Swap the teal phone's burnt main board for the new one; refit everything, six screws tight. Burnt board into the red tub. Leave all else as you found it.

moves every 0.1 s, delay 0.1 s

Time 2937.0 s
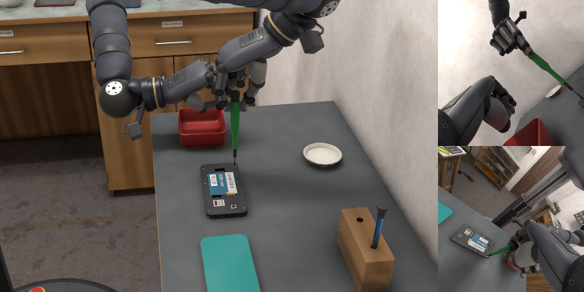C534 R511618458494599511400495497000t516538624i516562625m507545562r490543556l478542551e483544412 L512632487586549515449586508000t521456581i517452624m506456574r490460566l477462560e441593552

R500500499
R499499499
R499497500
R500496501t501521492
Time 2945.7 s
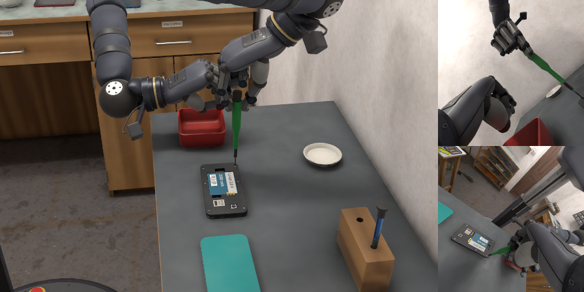C534 R512618458493599511400494497000t515538624i517562625m507545562r490543556l478542551e483544413 L512632487586549515449586508000t521456581i517452624m506456574r490460566l477462560e441593552

R502506499500501502500
R502506498500506501500
R501506498500512500500e500501490
R500506497499515500500
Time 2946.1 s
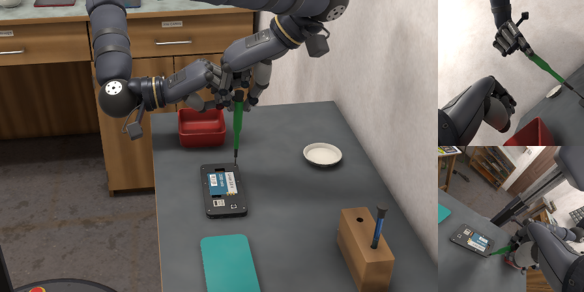C534 R512619458493599512400492505000t513538624i517562625m507545562r490543556l478542551e483545413 L511632487586549515449586508000t521456581i517452624m506456574r490460566l477462560e441593552

R500505497499514500500
R500505498500509500500
hold
R500505500500501500500
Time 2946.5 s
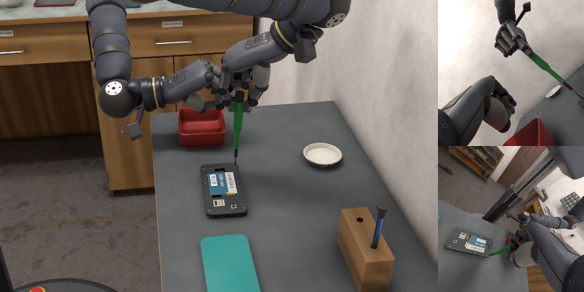C534 R512619458494599512402492519000t512538624i517562625m507545562r490543556l478542551e482545409 L511632487586549515449586508000t521456581i517452624m506456574r490460566l477462560e441593551

hold
R500505499500501500500
R500506497500507501500
R500506496500512501500
